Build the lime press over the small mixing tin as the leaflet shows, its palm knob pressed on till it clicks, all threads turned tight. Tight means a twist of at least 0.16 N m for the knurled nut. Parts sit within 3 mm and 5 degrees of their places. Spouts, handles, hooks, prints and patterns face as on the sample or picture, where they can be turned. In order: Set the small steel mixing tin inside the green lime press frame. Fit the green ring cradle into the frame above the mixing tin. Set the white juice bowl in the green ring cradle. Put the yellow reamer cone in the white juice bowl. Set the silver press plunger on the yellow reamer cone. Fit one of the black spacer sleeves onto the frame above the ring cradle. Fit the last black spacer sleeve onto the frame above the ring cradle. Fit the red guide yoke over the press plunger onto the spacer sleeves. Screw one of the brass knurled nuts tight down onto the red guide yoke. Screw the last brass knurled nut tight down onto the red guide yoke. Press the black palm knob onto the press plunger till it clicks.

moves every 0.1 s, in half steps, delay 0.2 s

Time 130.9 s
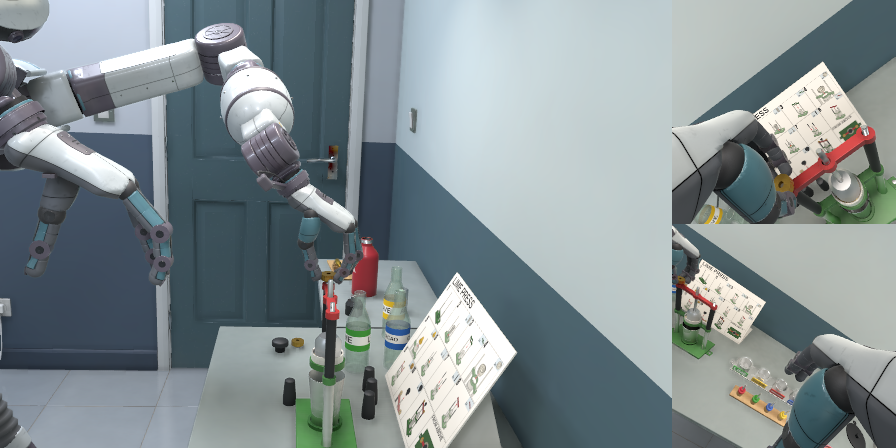C513 R433559442500600500600500505119t521486652i530630654m506630655e328578407 L502595557500600501401500510020t520462652i530421654m505422653e436499657

L500500500497568502500
L500500500498564501500
L500500500497560500500t502489498
L500500500497558500500
L500500497498558501500e508592529
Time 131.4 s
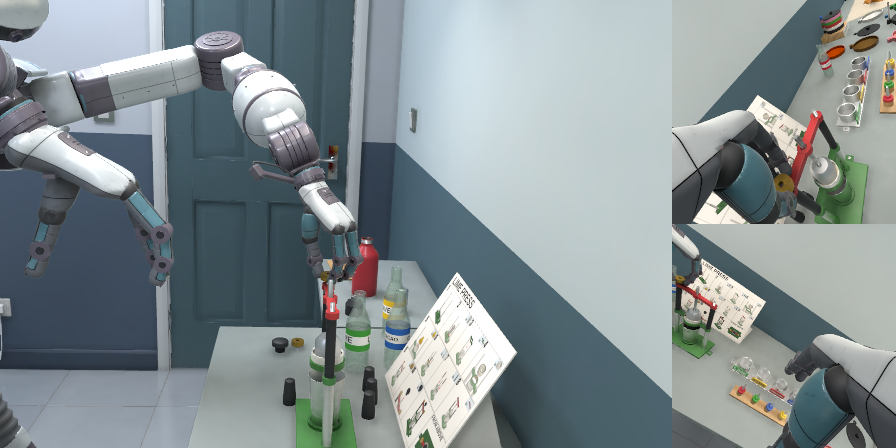C513 R433559442500600500600500505119t521486652i530630654m506630655e328578407 L501595557501600501427500568020t520462653i530421654m505422653e432503671

L500500497498560501500e510624527
L500500500498564501500e512644513
L500500500498568501500e513640491
L500500500498572501500e515632467
L500500500500582500500e521600440
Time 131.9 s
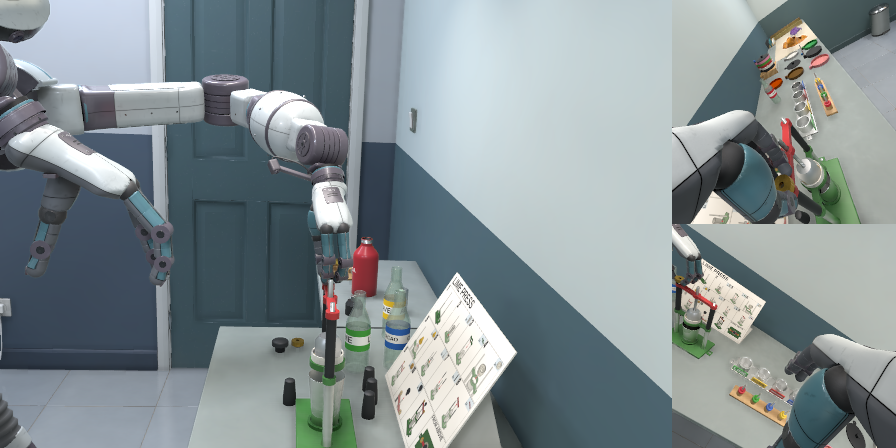C513 R433559442500600500600500505119t521486652i530630654m506630655e328578407 L501595558501600500472500596020t521463653i530422654m505422653e434527677

L500502500501586502500
L500500500501574502500
L499500498501554502500
L499500498501528502500
hold
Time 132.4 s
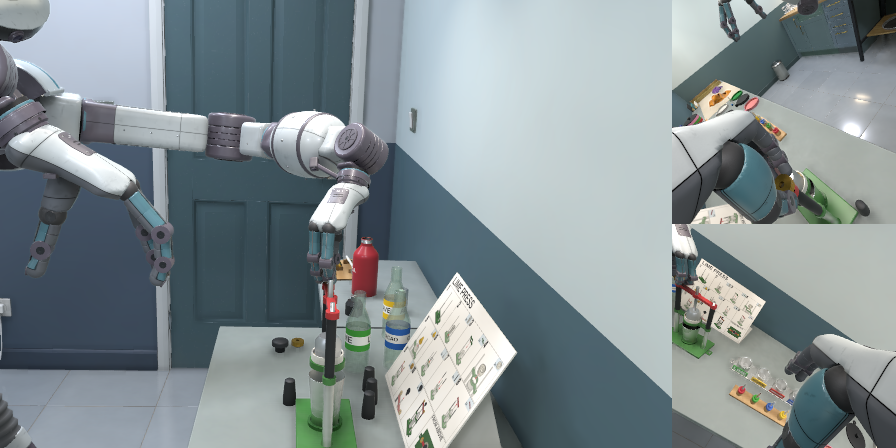C513 R433559442499600500600501505119t521486652i530630654m506630655e328578407 L502595558501600499537500593020t522462653i530422654m505422653e439548664

hold
hold
L498502497t500492498i500505499
L498502497500496500500t500498500i500501500m500501500
L498502497500482500500t500501500i500499500m500499500e494494519
L498502497500464500500
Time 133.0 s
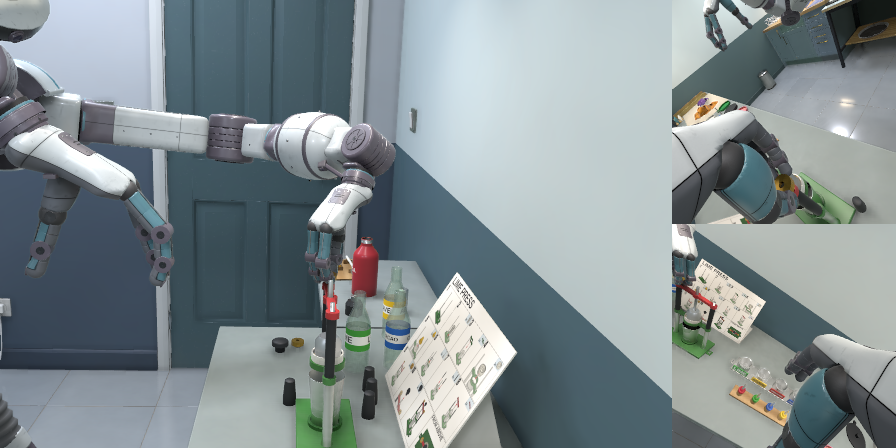C513 R433559442500600500600500505119t521486652i530630654m506630655e328578407 L502596558500600500544500590021t522463653i530422654m505422653e440548660

L498502497500440500500i500498500m500498500
L499502498500422500500t500500499m500498500e475478572
L499498498500418500500t500502499i500496500m500496500e476452569
L499496498499422498500t500503500
L498498497497426500500i500498500e483446542
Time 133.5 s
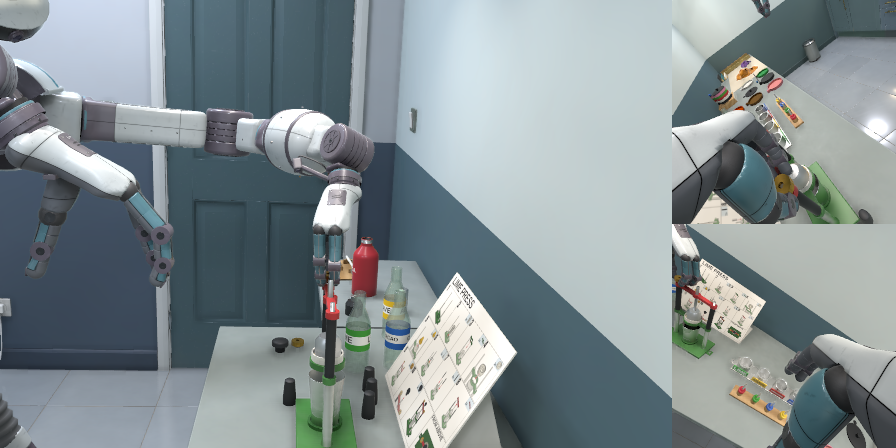C513 R433560442499600500600501505119t521486652i530630654m506630655e328578407 L501596558500600501506499600025t522466654i530420654m505421653e436546670

L498500497499428498500t500502500i500499500m500499500
L502498499499430498500i500499500m500498501e491474519
L502498499499432498500e497500507
L502500499499430498500
L503498498500426497500i500499500
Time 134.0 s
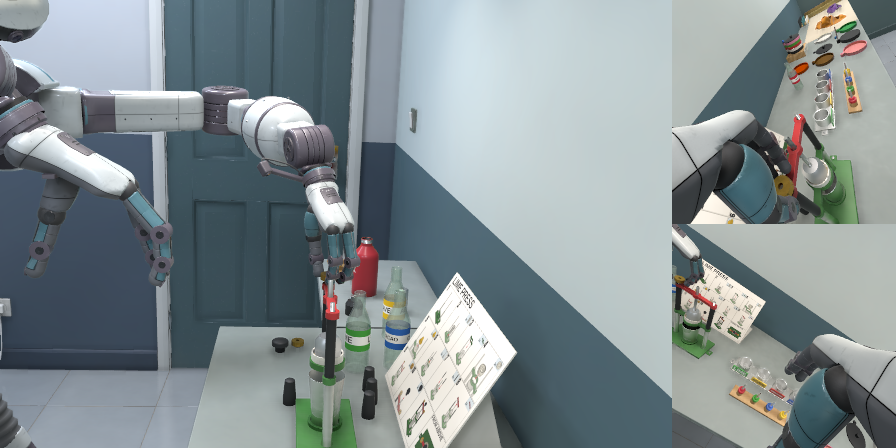C513 R433559442500600500600500505119t521486652i530630654m506630655e328578407 L501596557500600500439500579032t521469653i530417654m505417654e433533679

L503496498502424499500
L503500498502416499500e521488453
L503500498502406499500
L503498498503398498500e533490415
L504502499504392499500
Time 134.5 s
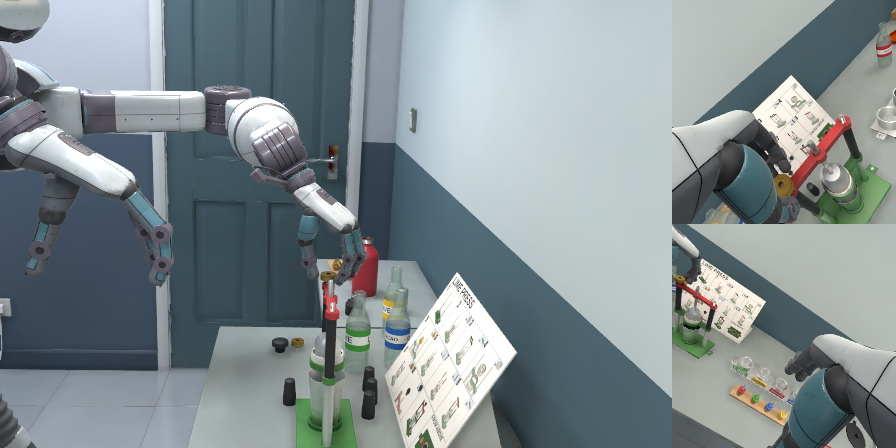C513 R433559442500600500600500505119t521486652i530630654m506630655e328578407 L502596557500600499403500523033t521469653i530415654m505416654e435533674

L504498499504388499500e534502387
L503500500503386500500e531498382
L503498500504386499500e523458378
L501500502506386501500e515422373
L501496502506388501500e505406370
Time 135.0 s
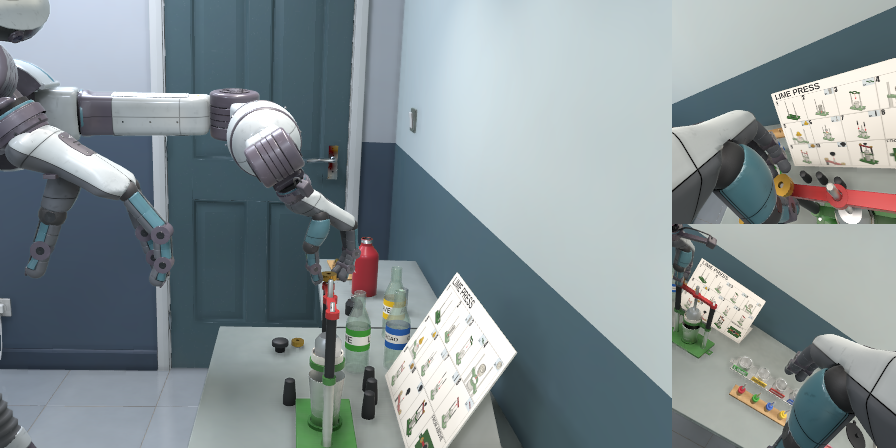C513 R433559442499600500600501505119t521486652i530630654m506630655e328578407 L503596557500600498426498433033t521469653i530415654m505416654e443533651

L500498503504388502500e496414377
L502492503503390500500e496460399
L502494503503394500500e503526432
L498502501502416503500t500497500i500502500m501503500e500518446
L500502503502446503500t500496500i500505500m501505500e486448439
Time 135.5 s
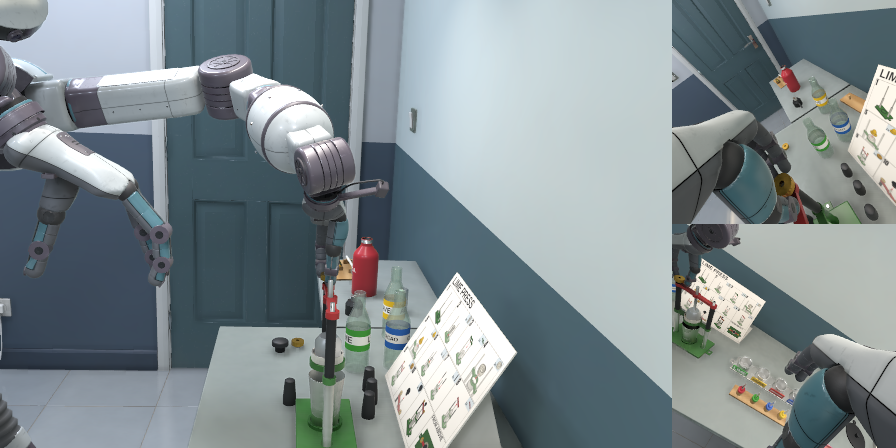C513 R433559441500600500600500505119t521486652i530630654m506630655e328578407 L503595557502600499515499401033t521469653i530415654m505416654e444516623

L501492502501468502500t500496500i500508500e477412438
L498492501500478500500t500496500i500504500m500505500e479428444
L497498500500482500500t500497500i500504500m500504500e481450452
L503496500500488500500t500501500i500499500m499500500
Lt500496499i500504499m500500499
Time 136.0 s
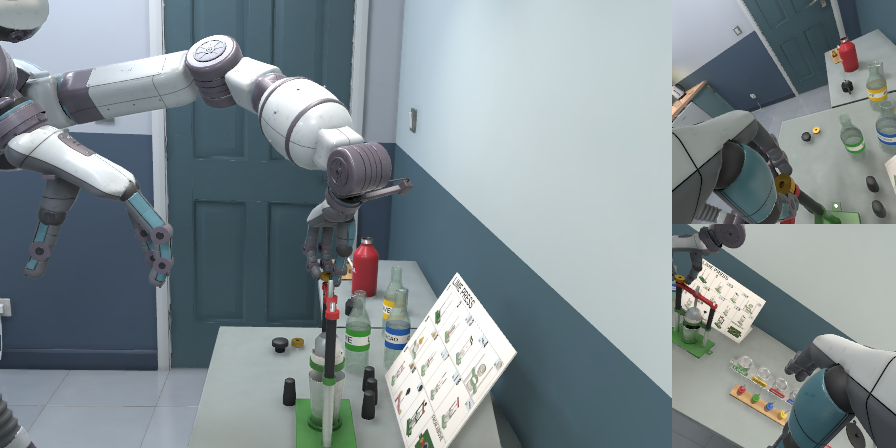C513 R433559442499600500600501505119t521486652i530630654m506630655e328578407 L502596558501600500552500415023t522465653i530421654m506421654e442507608

Lt501491498i500507498m500502498
L500498500500504500500t500493499i500505499
L500498500500518500500t501493498i500505499m500503499e501498512
L500500500500536500500e505504528
L500500500500562500500t501492498i499507498m500504499e510510552
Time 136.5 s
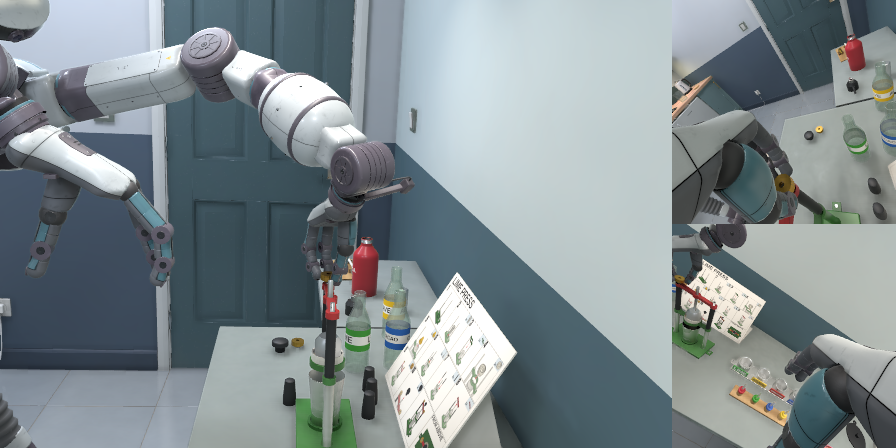C513 R433559442499600500600500505119t521486652i530630654m506630655e328578407 L503595558501600500554500416021t521463653i530422654m506421654e440504605

L499500498500584500500t501491498e515524576
L500498497499600498500t501489498i499508498m500504499e513520589
L500498497499608498500t501487497i500509498m501504499
L499498496499612498500
L498498497499612498500e485452585
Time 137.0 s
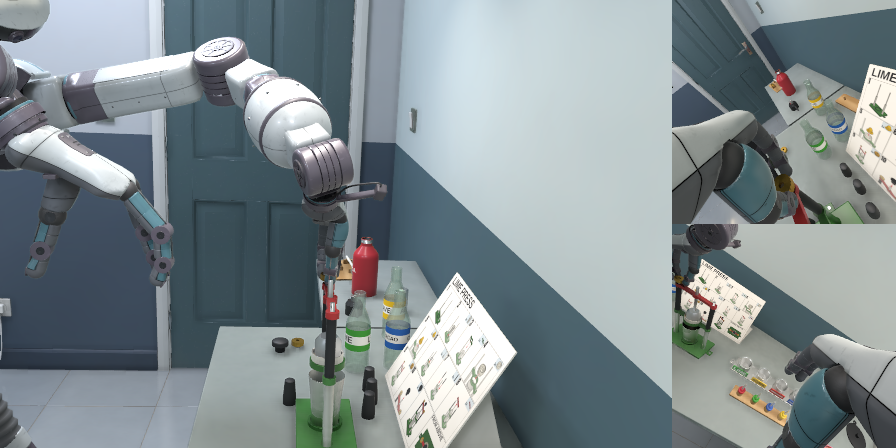C513 R433559442500600500600500505119t521486652i530630654m506630655e328578407 L503596557500600500490500401020t521463653i530423654m505422654e443507619

L498500497499612498500m500505498
L498500497497612500500e480474603
L498500497498610501500
L497500500498610501500e476498611
L497500500497608500500e474504607
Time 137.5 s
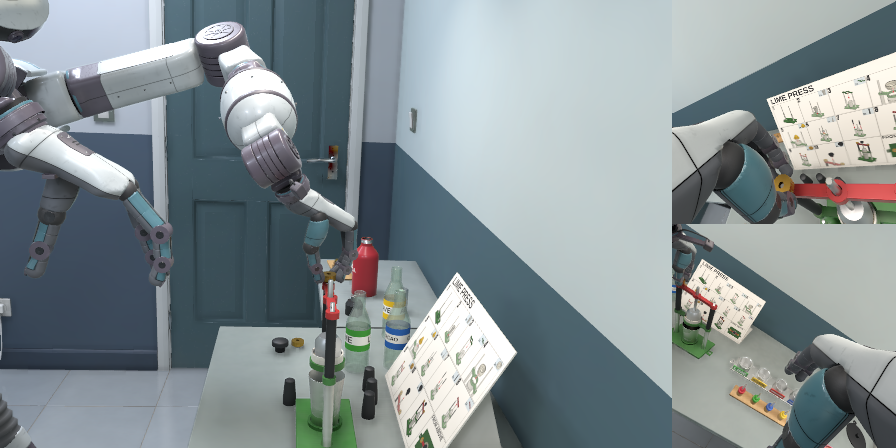C513 R433559442500600500600500505119t521486652i530630654m506630655e328578407 L502595557500600501410501455020t521463653i530423655m505422654e439499642

L496500501496602501500
L497498500497588502500e479516577
L498500501497574502500
L497500500497566502500e490514537
L497500500498562501500
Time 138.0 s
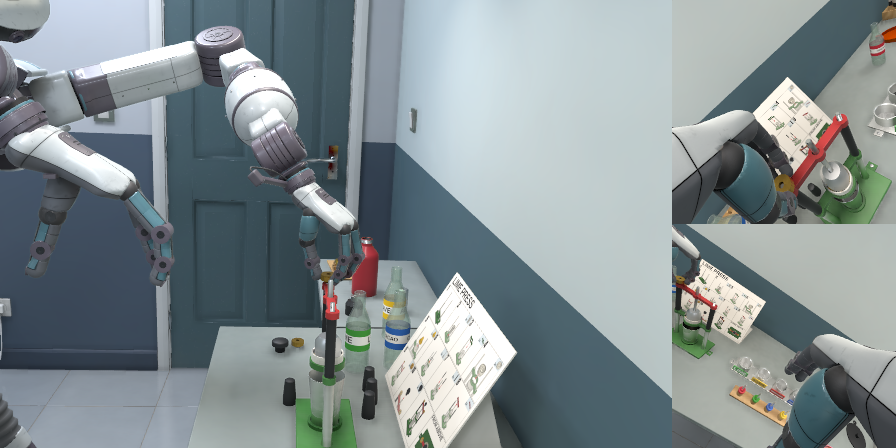C513 R433559442500600500600500505119t521486652i530630654m506630655e328578407 L502595557501600501409500541020t521463653i530424655m505422654e433500665

L499498498498560501500
L500498500498558501500
L499500498498556501500t504487496e506592533
L499498498498558501500e510624527
L498500501498564501500e511642515
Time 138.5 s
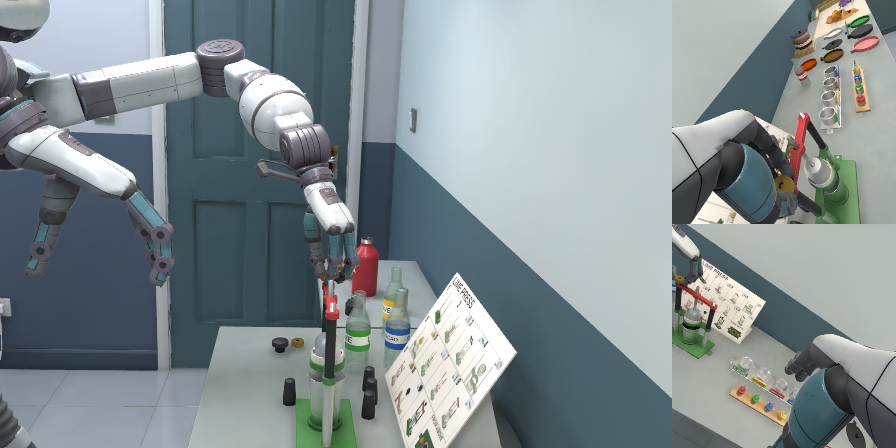C513 R433559442500600500600500505119t521486652i530630654m506630655e328578407 L501596557501600500443500582020t521463653i530424655m505422654e432507673

L498498501500568500500e513640491
L498498501501572502500e515632467
L498500501501580502500
L498500501501586502500t500487497m501503499
L498498501501574502500
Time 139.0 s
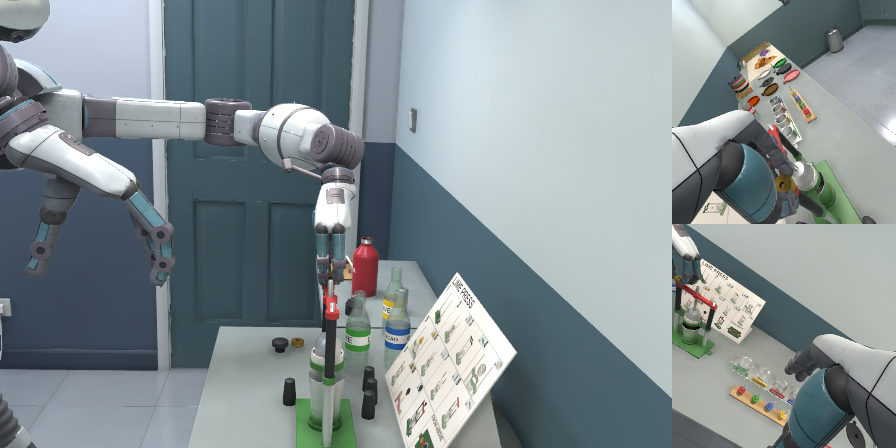C513 R433559442500600500600500505119t521486652i530630654m506630655e328578407 L502596558501600500491501600020t523463653i530424655m505423654e435540674

L498498501503554500500
L497498500503528500500
hold
hold
hold
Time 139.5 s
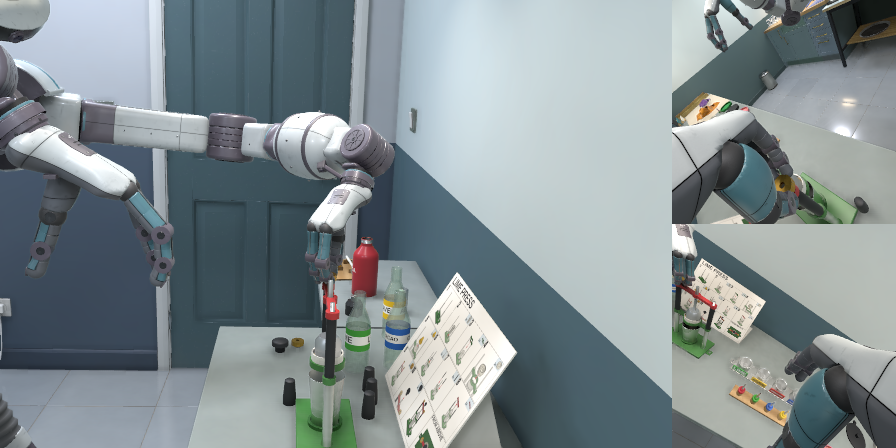C513 R433559442499600500600501505119t521486652i530630654m506630655e328578407 L501596558501600498544501590020t522463653i530424655m506422654e440548661

Lt501491498i499505498m500503499
L499498498503496500500t500497500i500502500m500501500
L497498500503482500500t500501500i500499500m500499500
L497498500500464500500
L497500500500440500500i500499500m500498500e480492561
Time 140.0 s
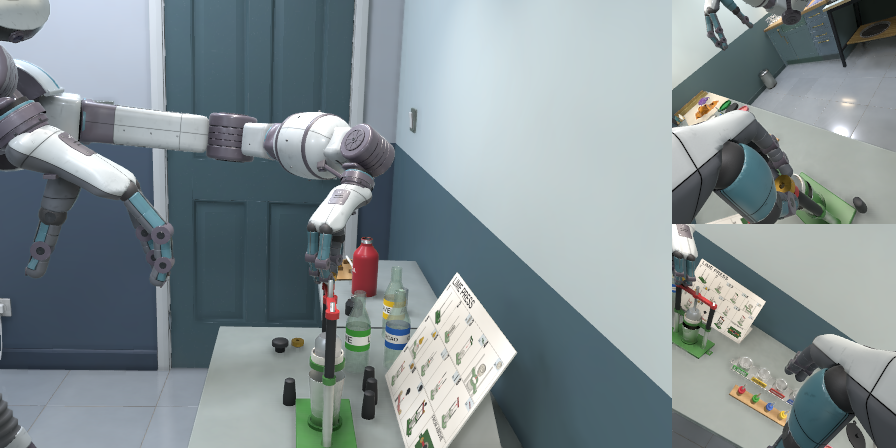C513 R433559442500600500600500505119t521486652i530630654m506630655e328578407 L501596558501600500542500591021t522465653i530423655m506422655e440548660

L500500500500422500500t501500500i500498500e475474572
L499498498499418498500t501502500i500496500m500496500e475452567
L499498498497424500500t500505500i500492500m500495500
L499498498497428500500i500492500e482446543
L499504498499430498500t499502500i500496500
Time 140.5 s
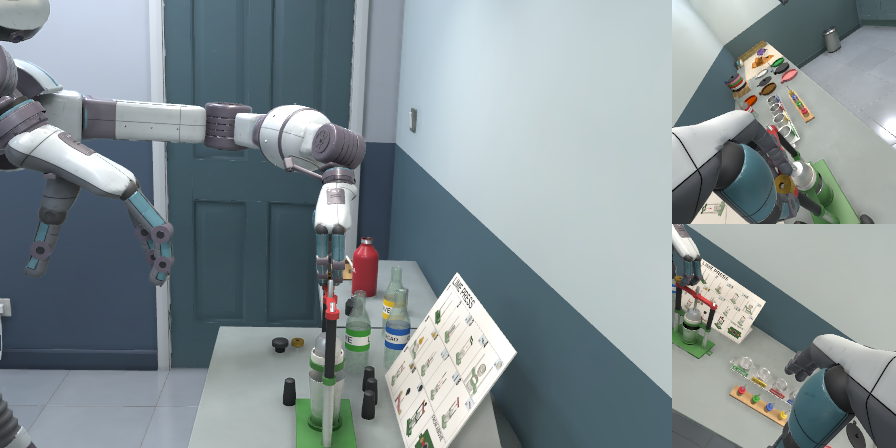C513 R433559442500600500600500505119t521486652i530630654m506630655e328578407 L501595558500600501485499599027t522467653i530420655m506419655e435542673

L502500499499430498500t500499500m500499500e493470517
L500500497499432498500e497498507
L502502499500430500500t500499500
L502498499502426499500
L503498498502422499500
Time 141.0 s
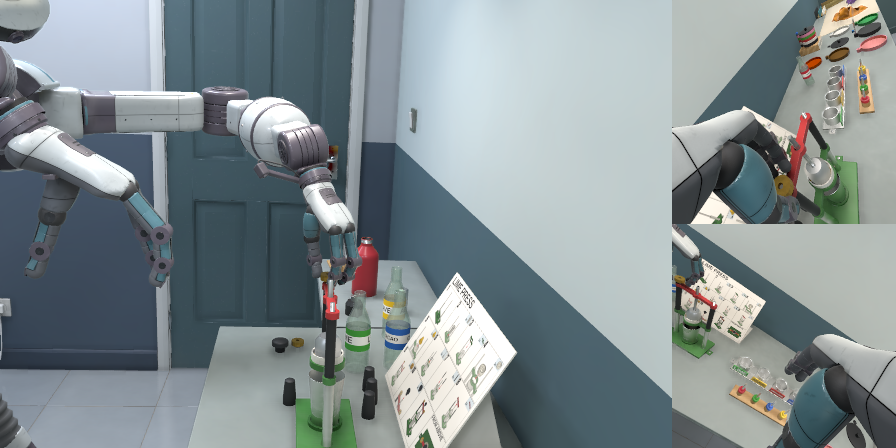C513 R433559442499600500600501505119t521486652i530630654m506630655e328578407 L501596557500600500431500572034t522469653i530415655m506415655e433534679

L502500496502418499500
L503500498502408499500e526490437
L504500499502398499500
L506500501503392498500e535494401
L503502500504388499500
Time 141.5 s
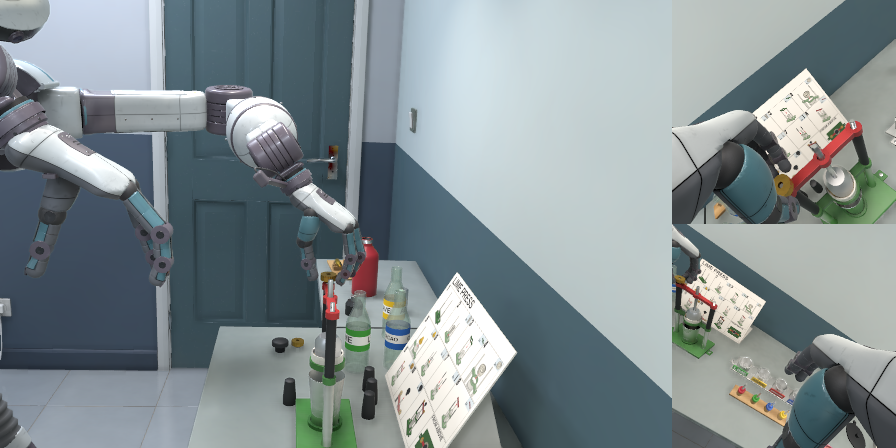C513 R433559442500600500600500505119t521486652i530630654m506630655e328578407 L502595557499600499400500507034t522469653i530415655m506415655e437532671

L504500499504386499500e531500382
L503500500506386501500e523462378
L501500502506388501500e515422373
L501496502506388501500e505406373
L501498504504386502500e497416376
